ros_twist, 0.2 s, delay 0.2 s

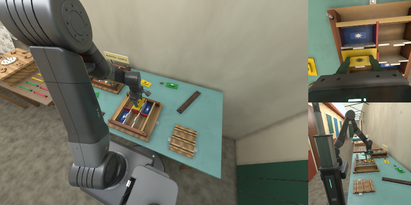R 113 -414 94, 0 0 -100, -1 100 0, 59. Base. Head -68 56. Camera -144 -68 710, 21 -52 -83, -93 -37 0

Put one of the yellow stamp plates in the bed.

twist: {linear: {x: 0.000, y: -0.002, z: -0.028}, angular: {x: 0.00, y: 0.00, z: 0.00}}
gripper: {position: 0.049}
cmd_vel: {linear: {x: 0.000, y: 0.000}, angular: {z: 0.00}}
head: {pan: 0.00, tilt: 0.00}
